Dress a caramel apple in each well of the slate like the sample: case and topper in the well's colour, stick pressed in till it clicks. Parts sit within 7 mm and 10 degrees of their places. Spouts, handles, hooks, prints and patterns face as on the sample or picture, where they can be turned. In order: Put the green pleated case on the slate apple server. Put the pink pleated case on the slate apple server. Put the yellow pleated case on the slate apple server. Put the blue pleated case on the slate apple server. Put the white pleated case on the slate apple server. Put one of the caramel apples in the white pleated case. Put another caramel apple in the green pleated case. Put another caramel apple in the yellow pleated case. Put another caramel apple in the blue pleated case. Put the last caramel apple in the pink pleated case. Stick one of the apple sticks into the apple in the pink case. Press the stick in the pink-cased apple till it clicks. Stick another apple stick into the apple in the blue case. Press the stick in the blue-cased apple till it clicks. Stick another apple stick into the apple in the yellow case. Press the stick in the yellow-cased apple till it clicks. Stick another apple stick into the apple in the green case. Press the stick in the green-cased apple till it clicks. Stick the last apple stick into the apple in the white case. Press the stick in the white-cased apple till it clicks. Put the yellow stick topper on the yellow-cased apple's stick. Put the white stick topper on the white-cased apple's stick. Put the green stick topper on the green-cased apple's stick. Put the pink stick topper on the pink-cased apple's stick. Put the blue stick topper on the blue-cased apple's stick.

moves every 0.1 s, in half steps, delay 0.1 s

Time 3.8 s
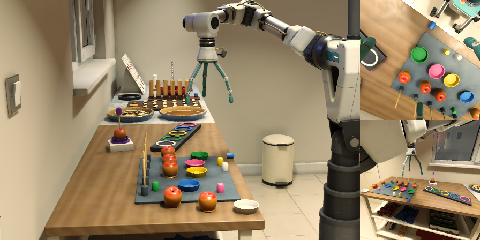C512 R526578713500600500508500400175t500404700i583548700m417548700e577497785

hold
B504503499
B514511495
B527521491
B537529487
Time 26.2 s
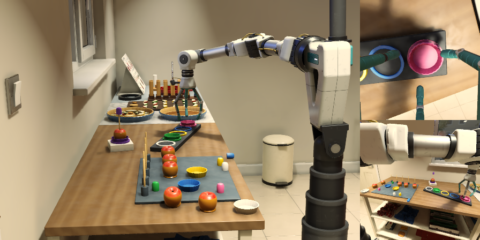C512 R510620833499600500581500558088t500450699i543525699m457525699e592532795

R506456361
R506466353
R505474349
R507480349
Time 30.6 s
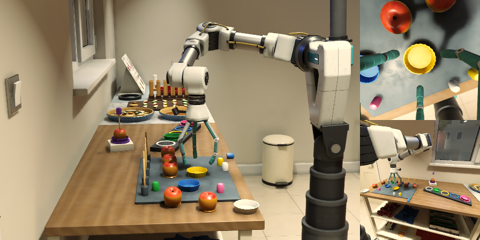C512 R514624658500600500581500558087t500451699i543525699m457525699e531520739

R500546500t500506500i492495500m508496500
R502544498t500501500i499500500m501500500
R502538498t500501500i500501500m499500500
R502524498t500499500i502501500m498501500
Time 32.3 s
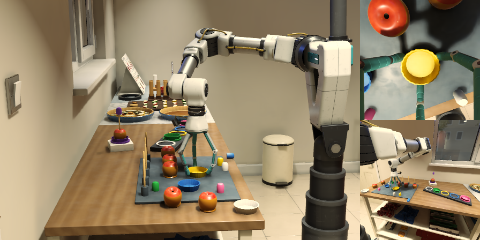C512 R513633658500600500581500558066t500462699i535520700m466521700e530525738

R502460504e507476513
R499434528i492496498m506495498e522460540
R496422557500502500500
R489424594
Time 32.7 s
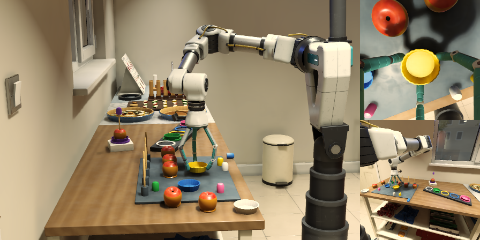C512 R513625661500600500581500558066t500462699i534520699m465520699e532520742

R490440620i494497499
R485454638
R484462646
R484468648500502500500e589500610
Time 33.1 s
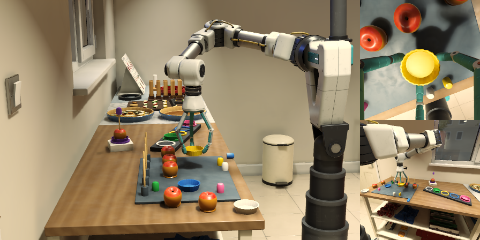C512 R510617681500600500582500558066t500462699i534520699m465520699e543517760

R486472648i494496499m507497499e592500601
R486480648502502500500
R484484648502502500500
R484490648
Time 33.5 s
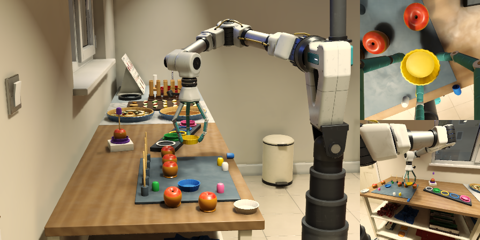C512 R508614705500600499582500557066t500462699i534520699m465520699e557518775

R485494650
R485498652502502500500e584522560
R485498652
R485498650502502500500
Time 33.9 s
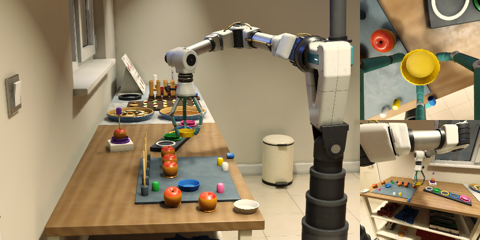C512 R505613729500600500583500556066t500462699i534520699m465520699e571521785

R485498650
R485498650
R485498650502502500500
R485498650e546514520
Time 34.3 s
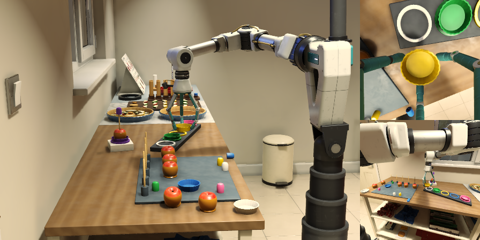C512 R502613752500600500583500556066t500462699i534520699m465520699e581525791

R485500650e534510515
R485504650500502500500
R485512650
R486520644502502502500
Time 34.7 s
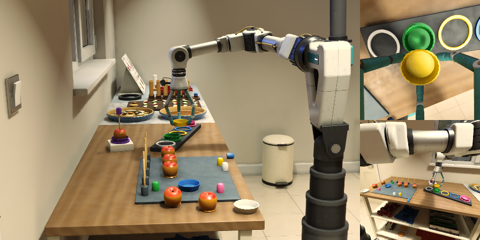C512 R499614776501600499584500555066t500462699i534520699m465520699e585527793

R487526632502502502500
R492530601
R494532567
R497524534
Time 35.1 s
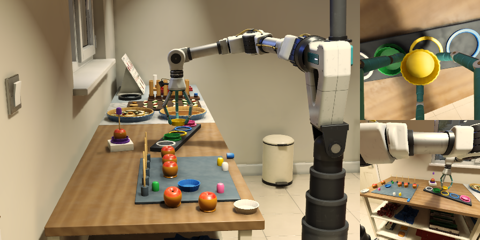C512 R497619794500600499584500554066t500462699i534520699m465520699e585529793

hold
hold
hold
hold
hold
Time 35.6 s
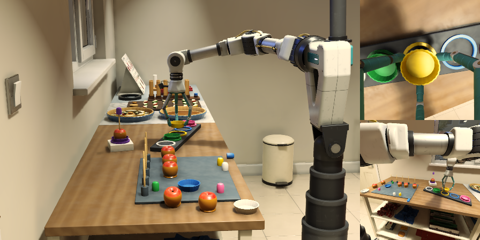C512 R496621796500600500584500554066t500462699i534520699m465520699e584529793

hold
hold
R504494496
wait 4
R504510498
R504524498
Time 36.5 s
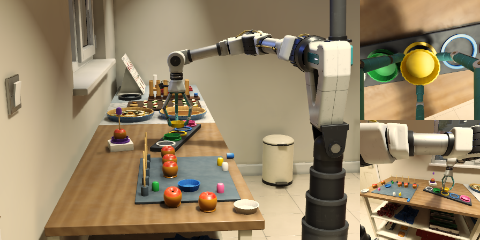C512 R496621796500600500584500554066t500462699i534520699m465520699e585529793

R504538498
R502544498
R502540496
R504532498t500504500i496497500m505497500
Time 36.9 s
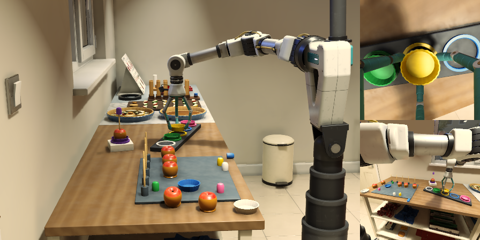C512 R497627796500600500584500554066t500462699i534520699m465520699e583531793

R502520498t500501500i499499500m502499500e487500495
Rt500499500i501500500m499500500e492500497
Rt500499500i501501500m499501500
Rt500498500i502501500m498501500
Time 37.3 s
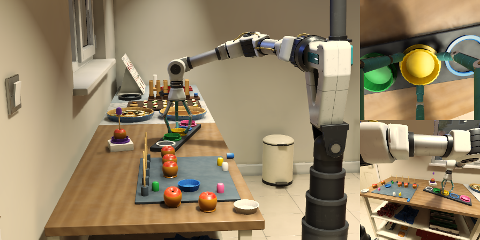C512 R497630796500600500584500554068t500460699i535520699m465521699e583531792

Rt500497500i502501500m497501500
Rt500494500i506503500m494503500
Rt500494500i508504501m492504501
hold
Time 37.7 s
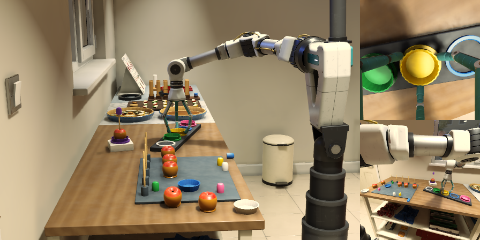C512 R496631796500600500584500554077t500455699i538523699m461523699e582531792

R504496498i502500500m499500500
Ri499499500m501499500
hold
Rm501499500
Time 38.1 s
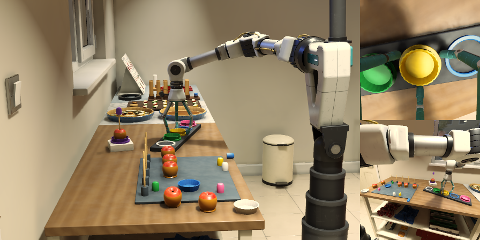C512 R497631796500600500584500554082t500453699i541524700m459524699e583531792

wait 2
R502478498t500497500i503502500m498501500
R503458494
R503434472i502501500
R504424441t500499500m499501500
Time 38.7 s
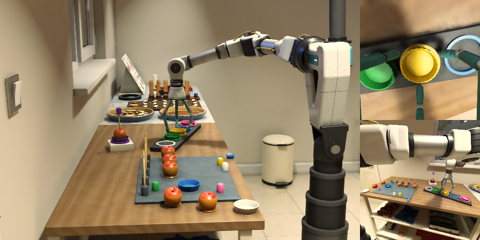C512 R497627795500600500584500554087t500450699i544525700m457525699e584530793

R507428405
R508442379
R510458360e489480493
R510468352
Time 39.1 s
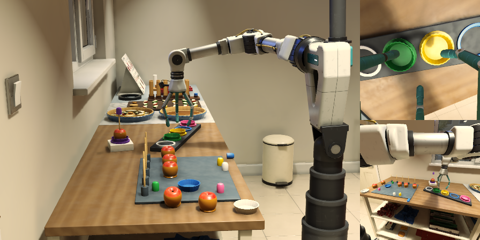C512 R497617779500600500584500554088t500450699i544525700m457525699e585528793

R509474348
R511482348
R511488348
R511494348e447484473
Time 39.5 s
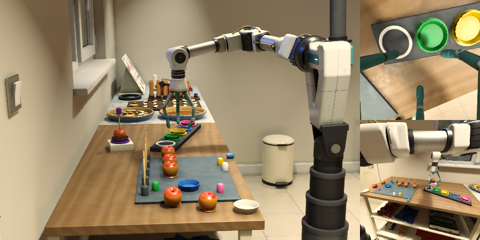C512 R499614756500600501584500554088t500450699i544525700m457525699e579525790

R511496346e441482468
R509496346e434478460
R509496346e427480453
R509496346e424482447
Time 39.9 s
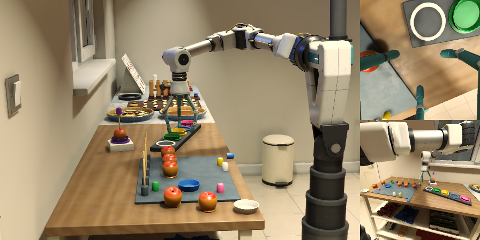C512 R500614732500600501584500554088t500450699i544525700m457525699e569521784

R511496346e424482443
R511498346e421482435
R511498346
R511498348
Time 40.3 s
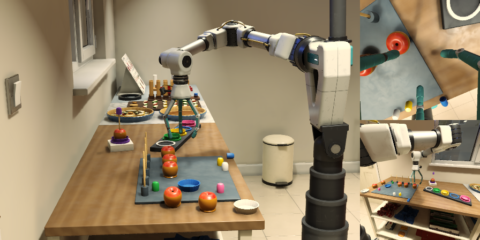C512 R501614708500600501584500554088t500450699i544525700m457525699e556517774

R511498348
R511498348
R509496346e426492405
R511498346e430490396
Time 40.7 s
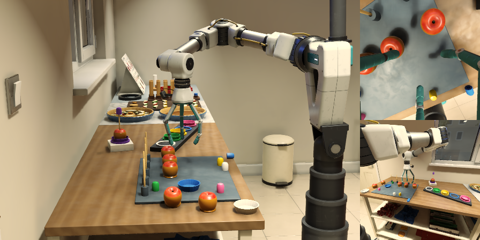C512 R502614685500600501584500554088t500450699i544525700m457525699e543516759

R509498346e433494390
R509498346e438494383
R511500346
R511504348
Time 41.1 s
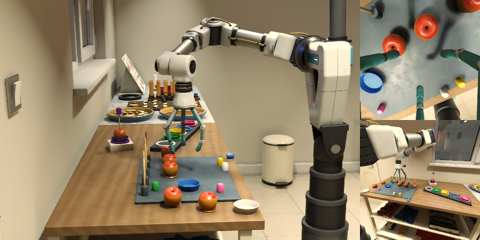C512 R503614661500600501584499554088t500450699i544525700m457525699e532514740

R511510348
R509516350
R510524356
R511530366
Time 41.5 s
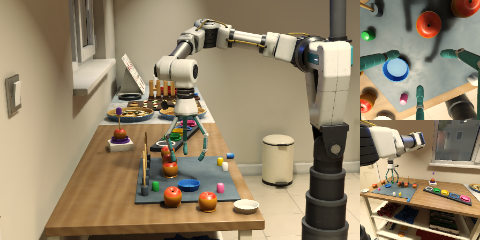C512 R505616638501600501584499554088t500450699i544525700m457525699e526517720

R508534399
R507536433
R503526466
hold
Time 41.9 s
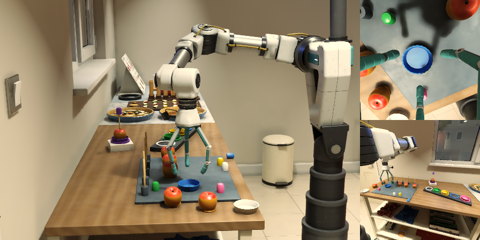C512 R505622625500600501584499554088t500450699i544525700m457525699e524521708

hold
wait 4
R502500500
hold
hold
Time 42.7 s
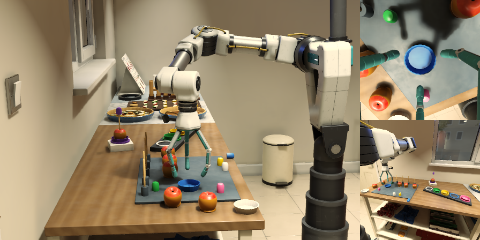C512 R505623625500600500584500554088t500450699i544525700m457525699e524522707

R504512498
R506526497t500503500i498499500m502498500
R506540497i497498500m503498500
R504546498t500506499i492496499m508495499
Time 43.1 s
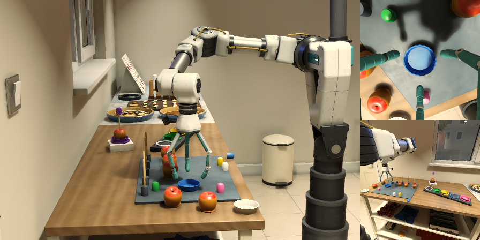C512 R506626625500600500584500554084t500452699i542524700m458524699e523524707

R504544498t500501500i499500500m501500500e497524490
R502538498t500500501i500500501m500501500e499516494
R502524498t500499501i502501501e500510498
hold
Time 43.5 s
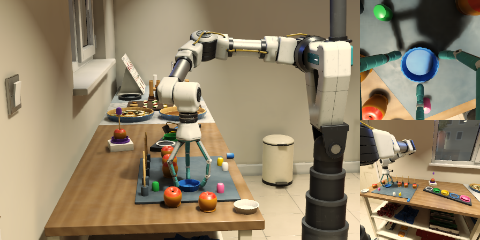C512 R506632625500600500584500554080t500454700i540523700m461523699e523526705

Ri500500499
Rt500503499i497498499m502498500
Rt500505500i496497500m504497501
Rt500505500i496497500m504497500
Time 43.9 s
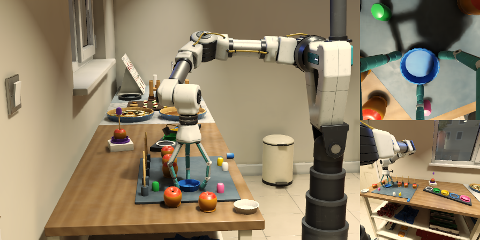C512 R506633625500600500584500554074t500457699i537522699m463522699e523527705

Rt500505500i496498500m504497500
Rt500505500i496498500m505497500
Rt500501500i499500500m501500500
Rt500504499i495497499m505497499
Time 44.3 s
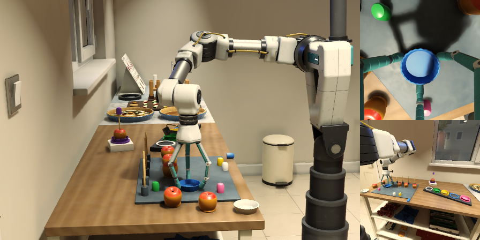C512 R506633625500600500584500554068t500460700i535521700m465520700e523527705

Rt500505499i492495499m507495499
hold
Rm507496499
Ri494496499
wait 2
R502482500
R502462504
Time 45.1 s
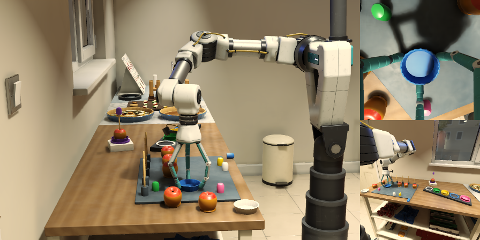C512 R506633625500600500584500554066t500461699i534520700m466519700e523527705

R500434524500498500500
R501418552
R501422588500496500500
R501436616500496500500
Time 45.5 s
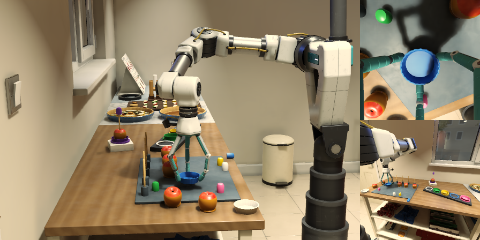C512 R506624629500600500584500555066t500461699i534520700m466519700e524520713

R501450635500496500500
R502456641500496500500
R502464642502496500500e547478632
R502468644502496500500e555480627
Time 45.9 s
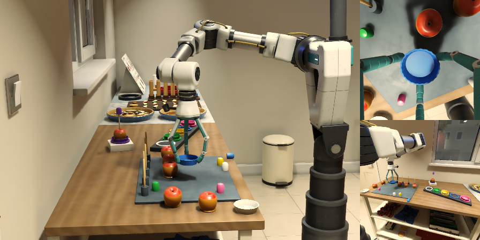C512 R505616650499600499582501557066t500461699i534520700m466520700e530516734

R502476646502496498500e560490625
R502482646502496498500e566496622
R502488646502496498500
R502492648502494500500
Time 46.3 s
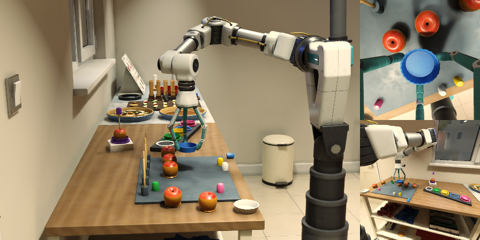C512 R505612673500600499581500558066t500461699i534520700m466520700e540514754

R502496648
R502496648500496500500
R501496649500496500500e592516597
R501498649500496500500
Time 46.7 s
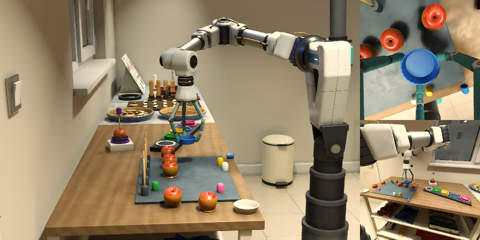C512 R505612696500600499580500560066t500461699i534520700m466520700e553517771

R501498649502494500500
R502498646
R502498648502496500500
R502498646502496500500
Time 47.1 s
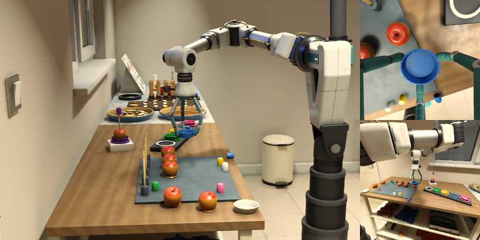C512 R504612720500600499578500563066t500461699i534520700m466520700e567520783

R502498648502496500500e585522550
R501498649502496500500
R501498649502496500500
R501496649502496500500
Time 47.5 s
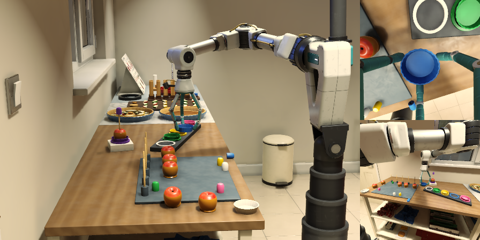C512 R504612743500600499577500564066t500461699i534520700m466520700e580524791

R501496649500496500500
R502496648500494500500
R502498648i494495499m508497499e544516516
R502498648502496500500e535512513
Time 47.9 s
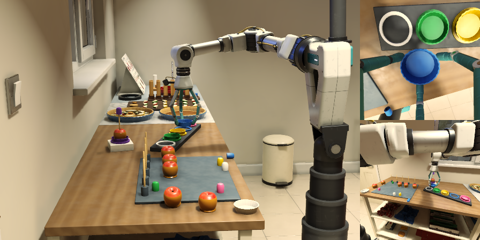C512 R504612767500600499575500566066t500461699i534520700m466520700e589527794

R502500648502496500500e525508508
R502506646502496500500e515508505
R502512646502496502500e504508502
R500518645502496502500
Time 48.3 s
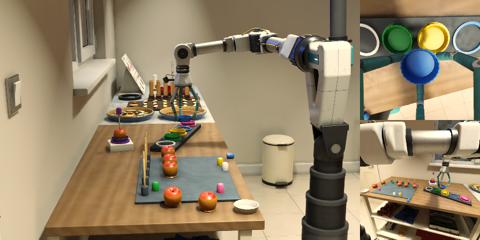C512 R504613790501600499573500568066t500461699i535519700m467520700e592529796

R502524641502496502500
R503530628502496500500i492497499m506496499
R501534596502496502500
R502536562
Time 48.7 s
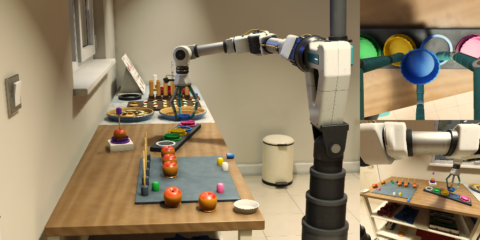C512 R503617812501600499572500569066t500461699i534520700m466520700e590530795

R503526530
hold
R502502502
hold
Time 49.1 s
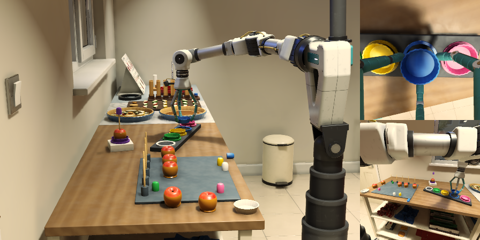C512 R503621818500600499571500570066t500461699i534520700m466520700e589531795

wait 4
R504494496
hold
hold
Ri494495499
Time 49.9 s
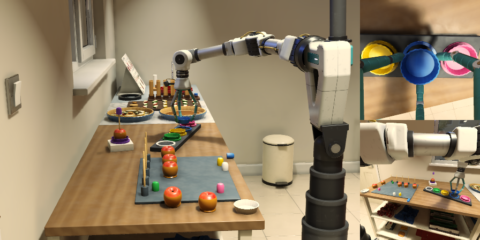C512 R503621818500600500571500570066t500461699i534520700m466520700e589531795

hold
hold
R502508496
R502522496
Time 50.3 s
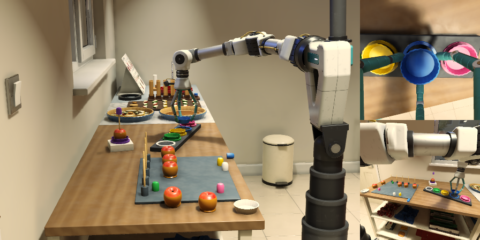C512 R503622818500600500571500570066t500461699i535519700m466520700e589531795

R502536496
R504542496
R502538496i493497498m507496498
R504530498t500503500i494497499m505497499
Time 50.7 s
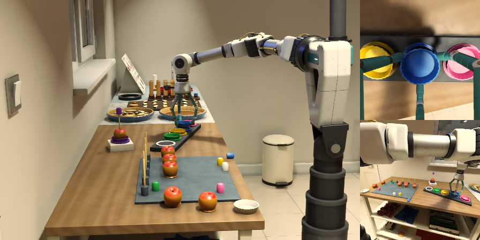C512 R503628818500600500571500570066t500461699i535519699m466520700e588532794

R504518498t500501500i498499500m502499500
R504508498t500499500i501500500m499500500
Rt500499500i501500500m499501500
Rt500498500i502501500m498501500
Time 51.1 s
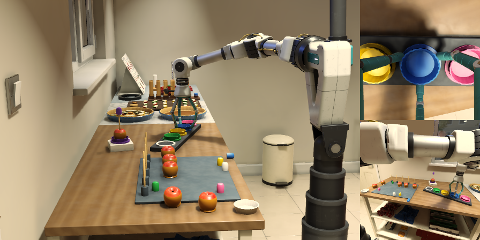C512 R503630818500600500571500570068t500459699i536520699m465520699e587533794

Rt500498500i502501500m497502500
Rt500495500i506503500m494503500
Rt500495500i507504500m492504500
Ri504503500m495503500
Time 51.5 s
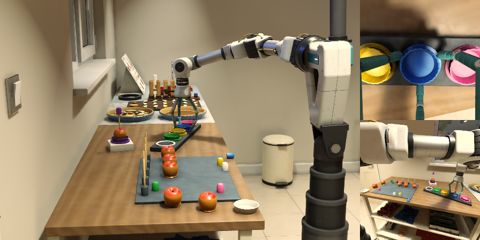C512 R503631818500600500571500570080t500454699i541523699m460523699e587533794

Rm499501500
Ri499500500
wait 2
R504476498t500496500i502501500m498501500
R503456492
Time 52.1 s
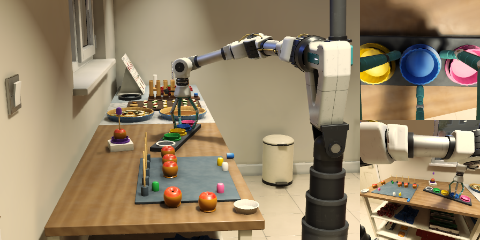C512 R503630818500600500571500570084t500452699i542524699m458524699e587533794

R509434467
R514426436
R520432400
R526444375
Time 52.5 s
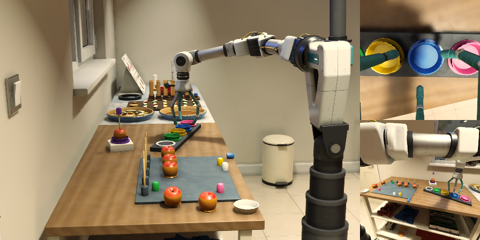C512 R504620810499600500571501570088t500449699i543525699m457525699e593531796

R528460357
R530470350
R531478346
R531484346
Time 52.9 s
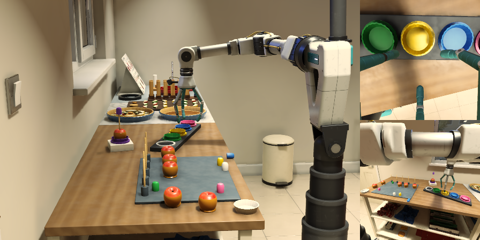C512 R508615788499600500571500570088t500449699i543525699m457525699e598531797

R533490344
R531492344
R531494344e471488495
R531496344e463486492
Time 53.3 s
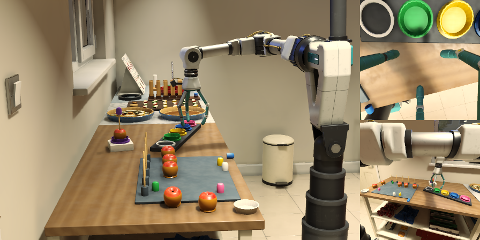C512 R513614764499600500571500570088t500449699i543525699m457525699e596531797

R531498344e453484489
R533498344e446484481
R531498346e435482474
R531496346e427480471
